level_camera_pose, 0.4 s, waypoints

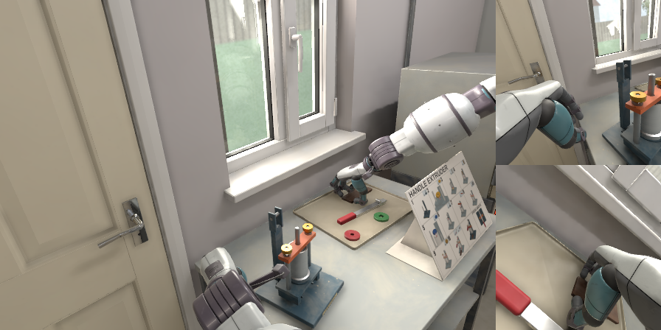R 313 659 1036, 3 100 6, -63 -3 78, 28, tips 24 25 133, 25 92 135, 9 54 93. L -79 547 551, 16 88 45, 56 30 -77, 20, tips 22 -38 153, 30 -78 154, 6 -78 155. Base. Camera 663, -4 42 91, 100 9 0
R578665509503600506437497578028t500500500i500500500m500500500 L480637388516588545556530423020t500500500i500500500m500500500 B500500500

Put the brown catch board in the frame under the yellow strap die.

R578667509504600506438498578027t500502500i500499499 L480637388515588545557530423020t500500499i500499501m500499500 B500500499
